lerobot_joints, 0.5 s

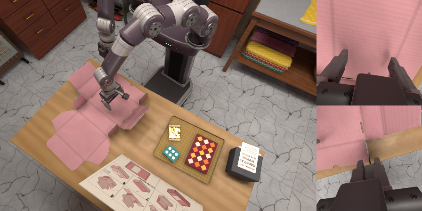R joints -13 9 35 111 -13 12 27, 413 -118 901, 23 0 -97, -2 -100 -1, 22. L joints -19 52 15 67 0 46 -72, 538 24 841, 0 0 -100, -100 2 0, 87. Torso joints 678. Base. Camera 724 433 1656, -34 -24 -91, -61 79 1
{"right_j1.pos": -13.2, "right_j2.pos": 8.9, "right_j3.pos": 35.0, "right_j4.pos": 110.6, "right_j5.pos": -13.2, "right_j6.pos": 12.4, "right_j7.pos": 26.8, "right_grip.pos": 23, "left_j1.pos": -19.0, "left_j2.pos": 52.3, "left_j3.pos": 14.5, "left_j4.pos": 67.2, "left_j5.pos": 0.1, "left_j6.pos": 45.8, "left_j7.pos": -72.1, "left_grip.pos": 93, "t1.pos": 678.2, "forward.pos": 0.0, "left.pos": 0.0, "turn_left.pos": 0.0}

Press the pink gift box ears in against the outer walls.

{"right_j1.pos": -13.5, "right_j2.pos": 11.4, "right_j3.pos": 39.9, "right_j4.pos": 107.1, "right_j5.pos": -18.8, "right_j6.pos": 8.8, "right_j7.pos": 32.9, "right_grip.pos": 20, "left_j1.pos": -18.8, "left_j2.pos": 55.4, "left_j3.pos": 15.4, "left_j4.pos": 65.8, "left_j5.pos": 0.1, "left_j6.pos": 43.3, "left_j7.pos": -72.7, "left_grip.pos": 93, "t1.pos": 678.3, "forward.pos": -0.1, "left.pos": 0.2, "turn_left.pos": 0.0}
